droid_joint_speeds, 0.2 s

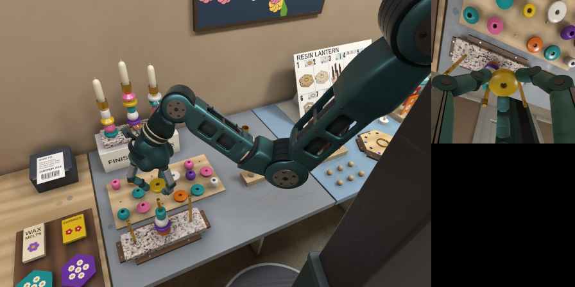R joints -73 15 108 19 -88 154, 168 415 176, 1 0 -100, 25 -97 0, 39, tips 0 -27 152, 24 14 152, -25 14 152. Torso joints 779. Base. Camera -283 315 730, 73 -7 -68, -7 -100 3

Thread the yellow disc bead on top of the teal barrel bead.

[-0.13, 0.18, 0.33, 0.34, -0.63, -0.19, 0.84, 0.000, -0.010, 0.005, 0.010, 0.005, 0.005, -0.015, 0.005, 0.010, 0.000, 0.000, 0.000, 0.00]
